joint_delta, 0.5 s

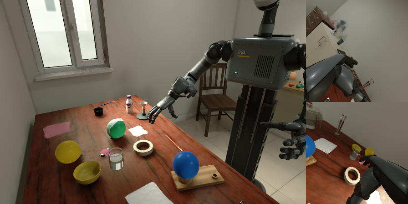R joints -8 44 -20 127 5 -72 60, 490 -282 173, 8 5 -100, 94 -33 6, 96, tips 17 -31 110, 31 125 111, 6 126 112, -20 126 108. L joints -26 13 4 122 -108 15 -144, 508 213 327, 69 -72 0, -72 -69 4, 96, tips 17 13 122, 29 -106 124, 6 -107 125, -18 -107 121. Torso joints 725. Base. Camera 1113 277 648, -64 -66 -40, -72 70 -1

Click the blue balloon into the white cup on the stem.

R627432353455400508494500t500500500i500499500m500500500r500500500 L501498502501497503503500 T499
